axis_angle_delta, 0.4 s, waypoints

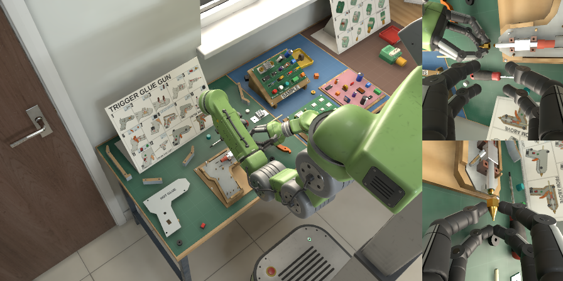R 508 -6 778, 54 64 -54, 71 0 70, 10, tips 18 -12 146, 18 14 146, -18 6 146, -18 -5 146. L 526 71 889, 0 -39 -92, 15 91 -39, 31, tips 18 23 147, 18 -24 147, -18 -23 147, -18 23 147. Base. Camera -98 654 2009, 47 -35 -81, -61 -79 0

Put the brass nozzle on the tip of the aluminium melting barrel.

right position: 0.0 0.0 0.0; gripper: 0.0; thumb: 0.0 0.7 -0.2; index: 0.0 -0.8 -0.3; middle: 0.0 -1.0 -0.4; ring: 0.0 0.9 -0.4
left position: -1.1 0.5 -3.2; rotation: -0.24 -0.46 -0.85 42.4; gripper: 3.1; thumb: 0.0 0.1 0.0; index: 0.0 0.0 0.0; middle: 0.0 0.0 0.0; ring: 0.0 0.0 0.0
base: 0.0 0.0 0.0
